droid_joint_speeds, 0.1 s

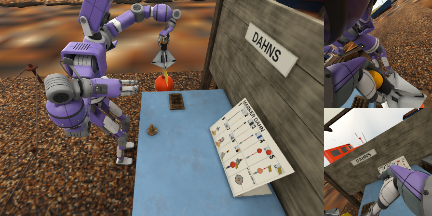R joints 14 55 80 115 112 -104 56, 263 -403 1290, 27 84 -47, 95 -31 0, 96, tips 15 -12 123, 21 106 124, 4 106 125, -13 107 122. L joints 132 46 -125 58 136 -113 -139, 461 356 1114, 0 0 -100, 85 53 0, 57, tips 15 -11 124, 24 -83 126, 6 -83 125, -10 -40 65. Torso joints 483. Base. Camera 408 -927 1658, 1 71 -71, 100 -3 -2

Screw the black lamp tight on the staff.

[0.01, 0.01, 0.01, -0.03, 0.00, 0.00, -0.01, 0.00, 0.000, 0.000, 0.000, 0.000, 0.000, 0.000, 0.000, 0.000, 0.000, 0.000, 0.000, 0.000, 0.10, 0.63, 0.28, 0.50, 0.17, 0.84, 1.78, 0.40, 0.000, 0.000, 0.000, 0.000, 0.000, 0.000, 0.000, 0.000, 0.000, 0.000, 0.000, 0.000, -0.005, 0.000, 0.000, 0.00]
